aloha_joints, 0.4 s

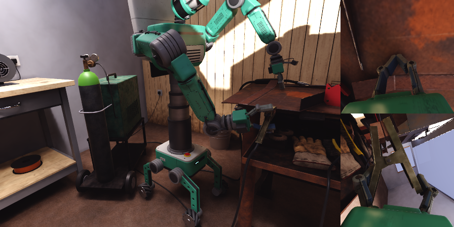R joints 90 29 28 90 -50 81 100, 648 -257 822, 92 34 21, -1 -51 86, 96. L joints 133 -15 -2 103 23 -16 0, 557 230 838, 26 5 -96, 18 -98 0, 0. Torso joints 253. Base. Camera 828 -990 1068, -64 70 -30, 75 66 -6
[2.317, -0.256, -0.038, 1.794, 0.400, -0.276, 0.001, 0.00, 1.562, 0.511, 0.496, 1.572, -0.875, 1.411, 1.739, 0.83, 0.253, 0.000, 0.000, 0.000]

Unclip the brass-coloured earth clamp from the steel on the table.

[2.297, -0.251, -0.038, 1.788, 0.400, -0.262, -0.002, 0.00, 1.585, 0.559, 0.459, 1.565, -0.917, 1.394, 1.786, 0.74, 0.253, 0.000, 0.000, 0.000]
